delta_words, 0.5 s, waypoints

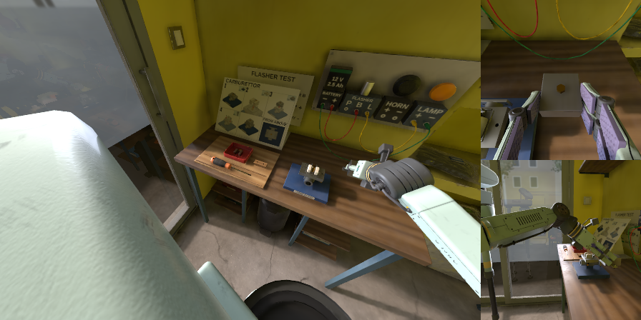R 422 418 382, 35 64 68, 89 0 -46, 56. Base. Camera 1351, 0 69 72, 100 0 0

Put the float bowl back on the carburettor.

R left 94 up 20 away 21 tipaway 0 close 10 B500500500
